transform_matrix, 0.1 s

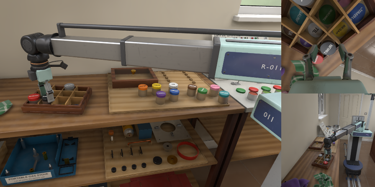R 846 -501 66, 0 0 -100, -52 85 -1, 62. Base. Camera 641 278 487, -23 -84 -49, -97 24 4
matrix: -0.853 -0.522 0.004 0.846 -0.522 0.853 -0.004 -0.501 -0.001 -0.005 -1.000 0.066; gripper: 0.062
base: 0.000 0.000 0.000

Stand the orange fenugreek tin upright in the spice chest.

matrix: -0.854 -0.521 0.004 0.837 -0.521 0.854 -0.004 -0.501 -0.001 -0.005 -1.000 0.096
